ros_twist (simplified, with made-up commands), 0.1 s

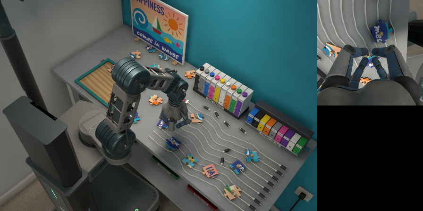R 317 -222 66, 0 0 -100, -37 93 0, 21, tips 0 -20 157, 20 0 157, 0 20 157, -20 0 157. Base. Camera -429 -682 1270, 51 37 -77, 60 -80 1

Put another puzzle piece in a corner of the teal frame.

twist: {linear: {x: -0.079, y: -0.292, z: 0.001}, angular: {x: -0.03, y: -0.01, z: -0.19}}
gripper: {position: 0.021}
thumb: {thumb_x: 0.000, thumb_y: 0.000, thumb_z: 0.000}
index: {index_x: 0.000, index_y: 0.000, index_z: 0.000}
middle: {middle_x: 0.000, middle_y: 0.000, middle_z: 0.000}
ring: {ring_x: 0.000, ring_y: 0.000, ring_z: 0.000}
cmd_vel: {linear: {x: 0.000, y: 0.000}, angular: {z: 0.00}}
